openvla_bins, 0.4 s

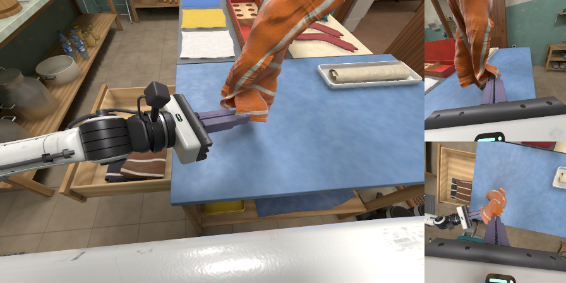R 112 -217 205, -7 52 85, 99 -7 13, 2. L 66 -55 384, 85 -20 49, 46 74 -49, 2. Base. Head -5 56. Camera 1249, 0 -56 -83

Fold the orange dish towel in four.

132 138 131 130 108 96 0 103 131 119 121 118 149 4 128 128 128 128 128
